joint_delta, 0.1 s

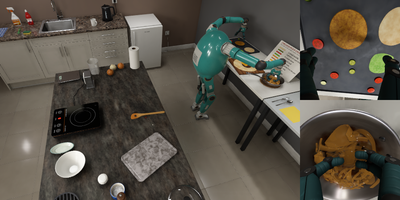R joints 61 74 -57 82 87 -83 -114, 486 -434 893, 0 0 -100, -70 72 0, 21, tips 0 -21 129, 12 17 130, -12 18 131. L joints 78 68 -64 67 -89 91 -61, 544 413 975, 0 0 -100, 22 -98 0, 126, tips 0 84 140, 12 -82 141, -12 -83 142. Torso joints 486. Base. Camera -1049 -1829 2151, 11 71 -69, 99 -16 0

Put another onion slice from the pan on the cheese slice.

R502501501501501498500497t500501500i500499500m500498499 L500500500500500500500500t500500500i500500500m500500500 B500500500
